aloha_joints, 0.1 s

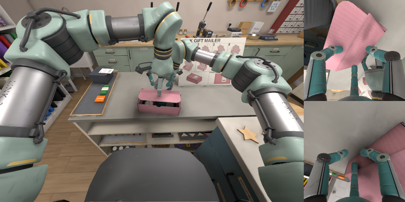R joints 96 22 -92 72 -99 91 22, 600 -54 914, 2 35 -94, -100 2 -2, 35, tips 0 -26 147, 23 12 147, -22 13 146. L joints 113 7 -92 87 -109 110 98, 484 -38 1012, 11 0 -99, 60 80 6, 65, tips 0 41 147, 35 -20 146, -35 -20 146. Torso joints 261. Base. Head 0 45. Camera 109 0 1299, 70 0 -71, 0 -100 0
[1.977, 0.124, -1.611, 1.527, -1.902, 1.916, 1.706, 0.46, 0.000, 0.041, 0.147, 0.035, -0.020, 0.146, -0.035, -0.020, 0.146, 1.682, 0.391, -1.600, 1.259, -1.735, 1.585, 0.392, 0.25, 0.000, -0.026, 0.147, 0.023, 0.012, 0.147, -0.022, 0.013, 0.146, 0.261, 0.000, 0.000, 0.000, -0.001, 0.785]

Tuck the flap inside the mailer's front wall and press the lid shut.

[2.003, 0.059, -1.665, 1.275, -1.715, 2.123, 1.412, 0.46, 0.000, 0.041, 0.147, 0.035, -0.021, 0.147, -0.035, -0.020, 0.146, 1.683, 0.392, -1.599, 1.262, -1.736, 1.584, 0.394, 0.25, 0.000, -0.025, 0.147, 0.023, 0.013, 0.147, -0.022, 0.013, 0.146, 0.261, 0.000, 0.000, 0.000, -0.001, 0.785]
